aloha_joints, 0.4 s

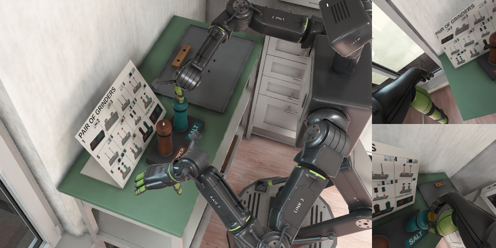R joints 101 0 -106 76 81 -107 139, 513 -24 997, 0 -2 -100, 39 -92 1, 26, tips 15 26 124, 24 68 126, 6 67 125, -10 43 56, -22 42 51. L joints 32 59 -9 114 56 -91 25, 475 369 1024, 0 0 -100, -100 0 0, 96, tips 15 12 123, 21 -106 124, 4 -106 125, -13 -107 122, -28 -104 102. Torso joints 436. Base. Camera 260 935 2085, 15 -60 -78, -97 -23 0
[0.559, 1.030, -0.154, 1.986, 0.980, -1.580, 0.432, 1.00, 0.015, 0.012, 0.123, 0.021, -0.106, 0.124, 0.004, -0.106, 0.125, -0.013, -0.107, 0.122, -0.028, -0.104, 0.102, 1.765, 0.007, -1.850, 1.335, 1.409, -1.863, 2.427, 0.27, 0.015, 0.026, 0.124, 0.024, 0.068, 0.126, 0.006, 0.067, 0.125, -0.010, 0.043, 0.056, -0.022, 0.042, 0.051, 0.436, 0.000, 0.000, 0.000]

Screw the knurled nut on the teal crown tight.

[0.558, 1.029, -0.155, 1.985, 0.979, -1.579, 0.432, 1.00, 0.015, 0.012, 0.123, 0.021, -0.106, 0.124, 0.004, -0.106, 0.125, -0.013, -0.107, 0.122, -0.028, -0.104, 0.102, 1.837, 0.242, -1.891, 1.727, 1.155, -1.483, 1.903, 0.35, 0.015, 0.022, 0.124, 0.023, 0.071, 0.125, 0.006, 0.071, 0.125, -0.010, 0.041, 0.064, -0.022, 0.040, 0.057, 0.437, 0.000, 0.000, 0.000]
